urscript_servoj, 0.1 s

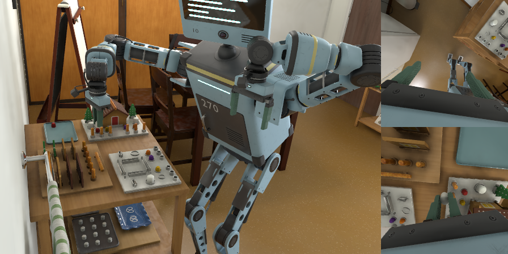R joints 128 52 -101 104 97 -87 53, 499 -278 91, 0 -1 -100, -3 -100 1, 18. L joints 23 126 35 126 -44 89 -132, 316 295 289, 0 0 -100, 0 -100 0, 110. Torso joints 418. Base. Camera 1170 905 740, -64 -64 -43, -73 68 8
servoj([2.2339, 0.9118, -1.7712, 1.8229, 1.6882, -1.5152, 0.9200]) # right
rq_move(213) # right
servoj([0.3940, 2.2035, 0.6030, 2.2006, -0.7640, 1.5591, -2.2991]) # left
rq_move(0) # left
set_torso([0.418])
set_base([0.000, 0.000, 0.0000])

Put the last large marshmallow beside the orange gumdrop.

servoj([2.2449, 0.8015, -1.7754, 1.9019, 1.7068, -1.4860, 1.1052]) # right
rq_move(214) # right
set_base([0.000, 0.000, 0.0001])
